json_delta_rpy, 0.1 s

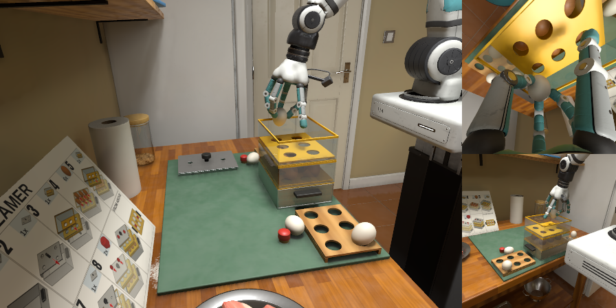R 478 -61 231, 25 -6 -97, 97 1 25, 35, tips 0 -25 146, 98 -32 141, 16 21 147, -15 21 146, -89 -29 145. Base. Camera 751 756 459, -14 -91 -38, -99 16 -4

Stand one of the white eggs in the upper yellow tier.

{"arm": {"position": {"x": 0.6, "y": 0.2, "z": -7.1}, "grip": 0.13}}
